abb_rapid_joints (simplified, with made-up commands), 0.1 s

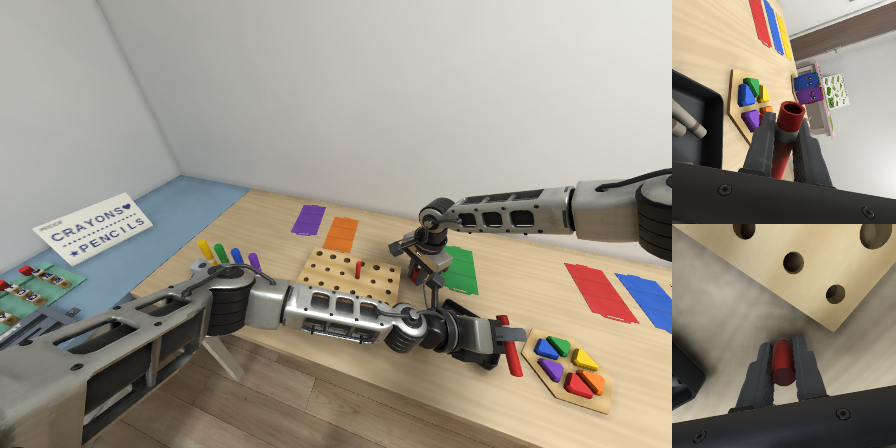R joints 92 26 -125 77 -80 57 -76, 505 -175 22, 0 0 -100, 83 55 0, 18. L joints 56 -2 -100 82 -30 -8 -33, 330 -292 105, 13 -97 -21, -51 -24 83, 17. Torso joints 432. Base. Head 5 40. Camera 124 7 515, 76 6 -64, 8 -100 0
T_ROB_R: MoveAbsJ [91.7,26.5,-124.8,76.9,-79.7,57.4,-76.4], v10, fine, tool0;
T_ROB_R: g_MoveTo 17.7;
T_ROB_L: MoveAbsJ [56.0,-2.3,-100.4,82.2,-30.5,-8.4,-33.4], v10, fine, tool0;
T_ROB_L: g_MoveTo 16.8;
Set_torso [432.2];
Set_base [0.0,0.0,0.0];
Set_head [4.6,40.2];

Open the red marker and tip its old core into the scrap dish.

T_ROB_R: MoveAbsJ [91.4,26.4,-124.8,76.8,-79.8,57.1,-76.4], v20, fine, tool0;
T_ROB_R: g_MoveTo 31.7;
T_ROB_L: MoveAbsJ [56.1,-2.3,-100.4,82.3,-30.4,-8.5,-33.4], v10, fine, tool0;
T_ROB_L: g_MoveTo 0.0;
Set_base [-0.1,0.0,0.0];
